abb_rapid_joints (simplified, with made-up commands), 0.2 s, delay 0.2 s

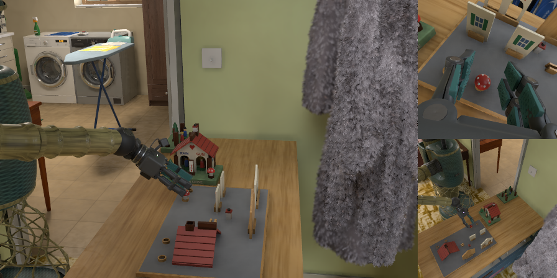R joints 121 59 52 124 42 54 84, 781 -275 871, 79 2 -62, 3 -100 0, 48. Torso joints 474. Camera 900 -1571 1469, -3 94 -33, 100 2 -2
MoveAbsJ [121.1,59.3,51.9,124.4,41.9,53.8,83.7], v10, fine, tool0;
g_MoveTo 48.4;
Set_torso [473.5];

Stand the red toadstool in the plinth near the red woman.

MoveAbsJ [119.2,59.2,51.5,124.4,39.1,53.5,85.5], v40, fine, tool0;
